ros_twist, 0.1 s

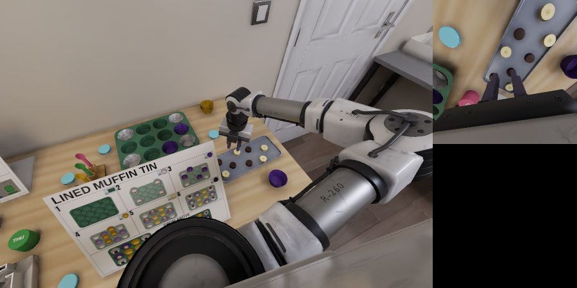R 643 -207 95, 1 0 -100, -58 -81 0, 26. Base. Head -16 52. Camera 242 -21 669, 59 -17 -79, -28 -96 0

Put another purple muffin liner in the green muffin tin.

twist: {linear: {x: -0.183, y: -0.159, z: -0.004}, angular: {x: 0.00, y: 0.00, z: 0.00}}
gripper: {position: 0.026}
cmd_vel: {linear: {x: 0.000, y: 0.000}, angular: {z: 0.00}}
head: {pan: 0.00, tilt: 0.00}
